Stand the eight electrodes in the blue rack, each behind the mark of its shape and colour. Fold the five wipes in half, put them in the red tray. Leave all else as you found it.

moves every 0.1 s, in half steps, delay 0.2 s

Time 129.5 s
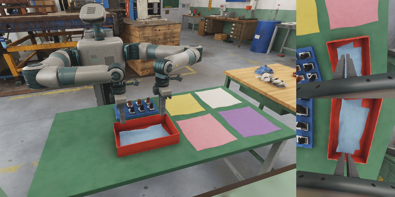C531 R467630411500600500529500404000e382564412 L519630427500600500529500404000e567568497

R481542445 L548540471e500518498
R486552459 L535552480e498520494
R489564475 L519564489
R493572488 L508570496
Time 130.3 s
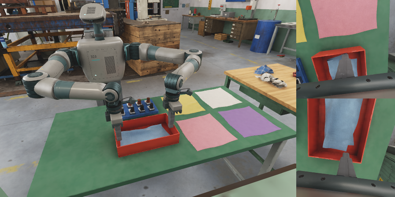C531 R464647399500600500529500404000e379574411 L530647421500600500529500404000e568575497

R496542502 L496542500
R498534502 L496532502
R498524502 L498522502
R498514502 L498514502
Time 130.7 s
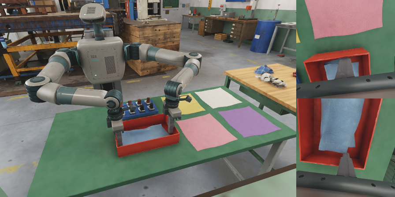C531 R464656399500600500529500404000e380579411 L530656421500600500529500404000e568580497

hold
hold
hold
hold
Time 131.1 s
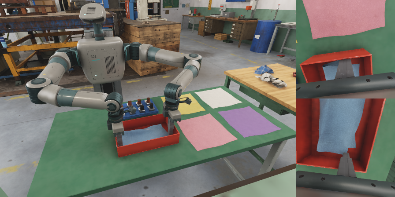C531 R464658399500600500529500404000e380581411 L530659421500600500529500404000e567581497

R498502502 L498500502
R498508502 L498506502
R498510502 L498508502
R498510500 L498506500
L498504500
hold
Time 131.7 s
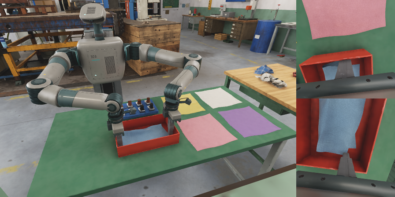C531 R464660399500600500529500404000e380582411 L530659421500600500529500404000e567582497

L498502500
L498502500
R498502502
L498502502
R498502500 L498502500
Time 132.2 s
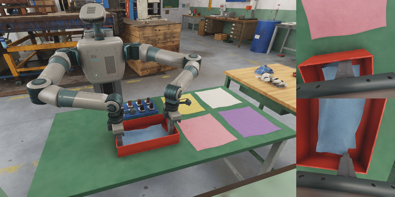C531 R464660399500600500529500404000e380582411 L530660421500600500529500404000e567582497

hold
R500502498 L498500496
R502502494 L500500492
R504500492 L499500486
R505502490 L499500484
R507502488 L499500482
R507502488 L499500482
